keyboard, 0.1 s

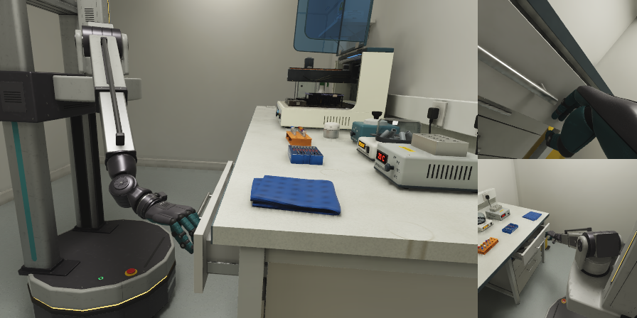R -87 378 653, 51 82 -26, 73 -58 -38, 25, tips 15 26 122, 20 62 122, 4 70 123, -12 70 120, -28 72 108. Camera 1009, 1 24 97, 100 -3 0

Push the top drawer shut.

> d19 r2 s2 k1 l2 z6 index 0 1 1
